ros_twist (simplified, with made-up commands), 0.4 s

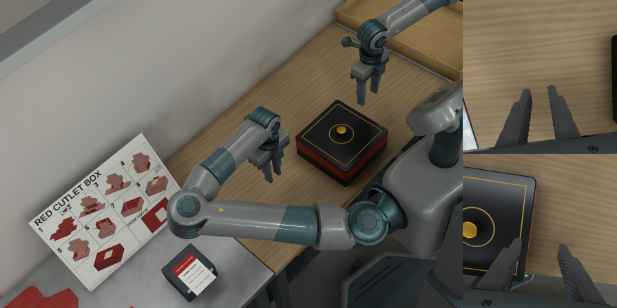R 462 -148 1043, 0 1 -100, 16 -99 -1, 56. L 436 260 1008, 0 0 -100, 16 -99 0, 26. Base. Camera -387 722 2419, 55 -23 -80, -56 -81 -15

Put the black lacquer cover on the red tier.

right_twist: {linear: {x: 0.007, y: -0.047, z: 0.001}, angular: {x: 0.00, y: 0.00, z: 0.00}}
right_gripper: {position: 0.056}
left_twist: {linear: {x: 0.000, y: -0.001, z: 0.000}, angular: {x: 0.00, y: 0.00, z: 0.00}}
left_gripper: {position: 0.026}
cmd_vel: {linear: {x: 0.000, y: 0.000}, angular: {z: 0.000}}
